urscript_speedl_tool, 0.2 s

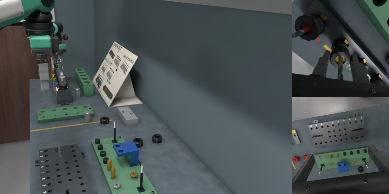R -266 234 671, 0 100 0, -40 0 92, 110. L -503 423 1503, 0 100 0, 86 0 -51, 41. Base. Camera 568, 2 38 93, 100 -6 0

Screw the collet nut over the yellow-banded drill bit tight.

speedl(in_tool([0.000, 0.000, 0.000, 0.00, 0.00, 0.00]), a=5) # right
rq_move(0) # right
speedl(in_tool([0.000, 0.000, 0.000, 0.00, 0.00, 2.02]), a=5) # left
rq_move(182) # left
set_base([0.000, 0.000, 0.00])
